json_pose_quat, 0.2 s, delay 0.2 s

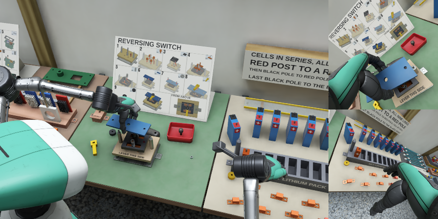R 536 -309 1068, 0 0 -100, 100 0 0, 96, tips 15 -12 123, 21 106 124, 4 106 125, -13 107 122, -28 104 102. L 499 194 1005, -1 -1 -100, -93 -36 2, 53, tips 15 -5 124, 24 -74 125, 6 -74 125, -10 -43 56, -22 -42 51. Base. Camera -41 -550 1926, 50 52 -69, 68 -73 -5
{"right": {"position": [0.536, -0.309, 1.068], "rotation": [0.000, -0.707, -0.707, 0.001], "gripper": 0.096, "thumb": [0.015, -0.012, 0.123], "index": [0.021, 0.106, 0.124], "middle": [0.004, 0.106, 0.125], "ring": [-0.013, 0.107, 0.122], "little": [-0.028, 0.104, 0.102]}, "left": {"position": [0.499, 0.194, 1.005], "rotation": [0.007, 0.826, -0.564, -0.003], "gripper": 0.053, "thumb": [0.015, -0.005, 0.124], "index": [0.024, -0.074, 0.125], "middle": [0.006, -0.074, 0.125], "ring": [-0.010, -0.043, 0.056], "little": [-0.022, -0.042, 0.051]}, "base": [0.000, 0.000, 0.000]}

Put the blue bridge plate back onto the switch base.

{"right": {"position": [0.535, -0.308, 1.069], "rotation": [0.000, -0.707, -0.707, 0.000]}, "left": {"position": [0.509, 0.181, 0.988], "rotation": [0.007, 0.851, -0.525, 0.000], "gripper": 0.039, "thumb": [0.016, -0.020, 0.124], "index": [0.023, -0.066, 0.124], "middle": [0.006, -0.067, 0.123], "ring": [-0.010, -0.042, 0.056], "little": [-0.021, -0.041, 0.052]}}
